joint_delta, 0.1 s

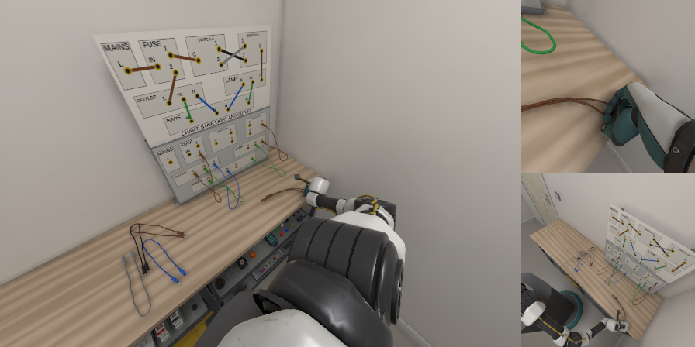R joints -25 55 62 21 -26 93, 223 -734 -1, 20 5 -98, 21 -98 -1, 0, tips 18 38 106, 20 51 108, 7 45 63, -10 43 56, -22 42 51. Torso joints 462. Base. Head -53 43. Camera 38 -73 750, 44 -58 -68, -80 -60 0

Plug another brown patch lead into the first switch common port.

R590485402566505380500t501510494i502490493m500500500r499500499l500500500 B500500500
